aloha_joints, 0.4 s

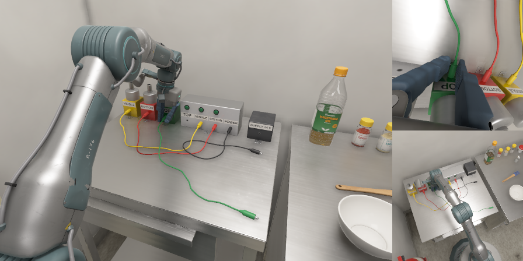R joints 11 46 65 12 67 3, 725 -87 35, 9 18 -98, 32 93 20, 17. Torso joints 95. Base. Camera -136 -248 481, 86 2 -50, 2 -100 0
[0.193, 0.796, 1.136, 0.212, 1.164, 0.061, 0.19, 0.095, 0.000, 0.000, 0.000]

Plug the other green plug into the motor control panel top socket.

[0.199, 0.762, 1.152, 0.210, 1.182, 0.064, 0.19, 0.095, 0.000, 0.000, 0.000]
